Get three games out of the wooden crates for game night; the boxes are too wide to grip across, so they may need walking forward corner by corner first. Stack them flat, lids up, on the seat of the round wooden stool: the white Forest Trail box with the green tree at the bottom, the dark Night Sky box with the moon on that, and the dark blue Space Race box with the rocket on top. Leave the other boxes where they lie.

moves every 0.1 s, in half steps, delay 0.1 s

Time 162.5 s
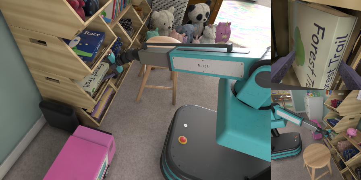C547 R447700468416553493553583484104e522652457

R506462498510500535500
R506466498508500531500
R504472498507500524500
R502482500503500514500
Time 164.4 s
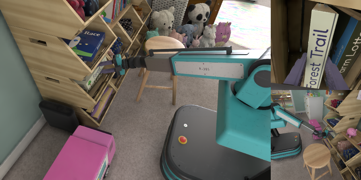C547 R449690467403525496525597493042e531660454

hold
R512494497500500502495
R537482492502496504500
R563466486501492510500
R583456483501492514500
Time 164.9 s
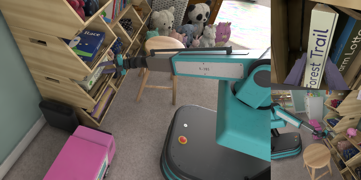C547 R452689466403525495525597494042e535659454

R593454482501490512500
R599454482502488508500
R599458486502486506500
R601460490500484504500
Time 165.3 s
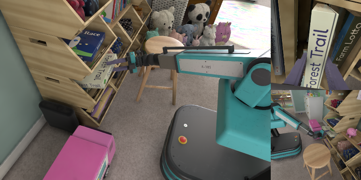C547 R468681463403520489520598496042e552654454

R601462494500482504500
R603464492498478504500
R603468486496476506500
R605474480494474508500
